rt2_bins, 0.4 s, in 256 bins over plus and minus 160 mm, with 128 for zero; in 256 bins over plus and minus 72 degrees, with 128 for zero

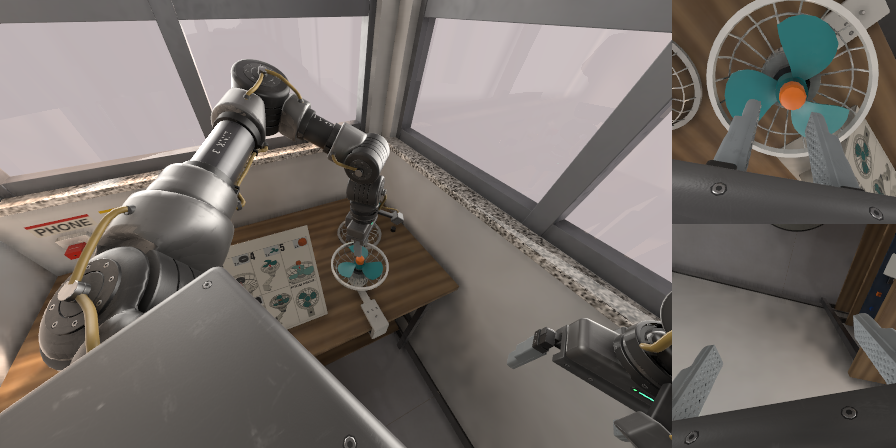R 355 -153 336, 0 0 -100, 0 100 0, 110. L 486 264 198, 1 -3 -100, -97 -23 0, 39. Base. Head 40 45. Camera 113 51 711, 55 45 -70, 64 -77 0

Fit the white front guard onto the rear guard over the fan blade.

0 128 128 128 128 128 128 0 167 156 125 119 125 174 154 128 128 128 128 128
